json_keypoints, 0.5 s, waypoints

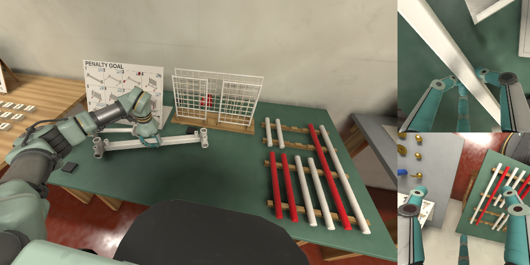R 487 -642 355, 0 0 -100, 21 98 0, 142, tips 0 -82 147, 71 41 147, -71 41 147. L 525 315 35, 0 0 -100, 97 25 0, 20, tips 0 31 146, -1 -8 144, -12 -8 142. Base. Head 12 47. Camera 106 16 612, 67 14 -73, 20 -98 0
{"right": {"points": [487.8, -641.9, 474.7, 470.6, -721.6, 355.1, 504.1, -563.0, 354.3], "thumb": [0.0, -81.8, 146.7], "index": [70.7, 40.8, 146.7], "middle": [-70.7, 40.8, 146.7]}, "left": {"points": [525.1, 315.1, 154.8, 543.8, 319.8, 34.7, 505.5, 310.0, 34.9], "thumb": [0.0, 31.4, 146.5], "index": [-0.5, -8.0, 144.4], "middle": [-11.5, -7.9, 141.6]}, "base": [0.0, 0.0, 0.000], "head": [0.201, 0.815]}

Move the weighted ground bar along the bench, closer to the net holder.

{"right": {"points": [486.8, -643.2, 474.6, 469.7, -722.9, 354.9, 503.2, -564.3, 354.3], "middle": [-70.7, 40.8, 146.8]}, "left": {"points": [533.4, 195.6, 217.8, 544.9, 196.7, 97.8, 520.4, 193.9, 97.9], "thumb": [0.0, -0.1, 131.3], "index": [-17.5, 19.3, 122.1], "middle": [8.1, 4.5, 127.7]}, "base": [0.0, -0.1, 0.000]}
